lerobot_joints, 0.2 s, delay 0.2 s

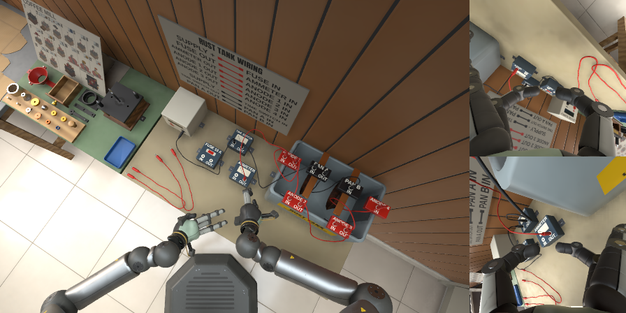R joints 36 54 -82 123 17 -74 -132, 522 -209 912, 72 -11 -68, -67 -37 -65, 23, tips 0 -21 129, 23 101 131, 0 19 131, -23 100 132. L joints 15 29 -56 120 -19 -68 -2, 456 -10 892, 55 -32 -77, 5 94 -35, 22, tips 0 21 129, 23 -103 129, 0 -19 131, -23 -101 131. Torso joints 821. Base. Camera 386 -149 1969, 27 1 -96, 0 -100 -1
{"right_j1.pos": 36.3, "right_j2.pos": 54.3, "right_j3.pos": -82.1, "right_j4.pos": 123.2, "right_j5.pos": 16.7, "right_j6.pos": -73.8, "right_j7.pos": -131.8, "right_grip.pos": 18, "right_thumb_x.pos": 0.0, "right_thumb_y.pos": -21.0, "right_thumb_z.pos": 129.2, "right_index_x.pos": 23.0, "right_index_y.pos": 100.9, "right_index_z.pos": 130.7, "right_middle_x.pos": 0.0, "right_middle_y.pos": 19.4, "right_middle_z.pos": 130.5, "right_ring_x.pos": -23.0, "right_ring_y.pos": 99.8, "right_ring_z.pos": 131.6, "left_j1.pos": 15.0, "left_j2.pos": 29.3, "left_j3.pos": -55.8, "left_j4.pos": 120.2, "left_j5.pos": -18.7, "left_j6.pos": -67.7, "left_j7.pos": -1.9, "left_grip.pos": 18, "left_thumb_x.pos": 0.0, "left_thumb_y.pos": 20.7, "left_thumb_z.pos": 129.0, "left_index_x.pos": 23.0, "left_index_y.pos": -102.6, "left_index_z.pos": 129.1, "left_middle_x.pos": 0.0, "left_middle_y.pos": -19.4, "left_middle_z.pos": 130.6, "left_ring_x.pos": -23.0, "left_ring_y.pos": -100.8, "left_ring_z.pos": 130.8, "t1.pos": 821.2, "forward.pos": 0.0, "left.pos": 0.0, "turn_left.pos": 0.0}

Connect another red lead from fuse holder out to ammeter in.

{"right_j1.pos": 47.1, "right_j2.pos": 48.4, "right_j3.pos": -94.7, "right_j4.pos": 121.7, "right_j5.pos": 21.1, "right_j6.pos": -78.0, "right_j7.pos": -135.6, "right_grip.pos": 18, "right_thumb_x.pos": 0.0, "right_thumb_y.pos": -21.2, "right_thumb_z.pos": 129.1, "right_index_x.pos": 23.0, "right_index_y.pos": 103.7, "right_index_z.pos": 128.9, "right_middle_x.pos": 0.0, "right_middle_y.pos": 19.3, "right_middle_z.pos": 130.6, "right_ring_x.pos": -23.0, "right_ring_y.pos": 104.0, "right_ring_z.pos": 127.3, "left_j1.pos": 11.8, "left_j2.pos": 32.0, "left_j3.pos": -46.5, "left_j4.pos": 119.2, "left_j5.pos": -28.0, "left_j6.pos": -61.9, "left_j7.pos": 0.9, "left_grip.pos": 18, "left_thumb_x.pos": 0.0, "left_thumb_y.pos": 20.9, "left_thumb_z.pos": 128.9, "left_index_x.pos": 23.0, "left_index_y.pos": -102.6, "left_index_z.pos": 129.8, "left_middle_x.pos": 0.0, "left_middle_y.pos": -19.5, "left_middle_z.pos": 130.6, "left_ring_x.pos": -23.0, "left_ring_y.pos": -103.1, "left_ring_z.pos": 128.6, "t1.pos": 821.2, "forward.pos": 0.1, "left.pos": 0.2, "turn_left.pos": 0.0}
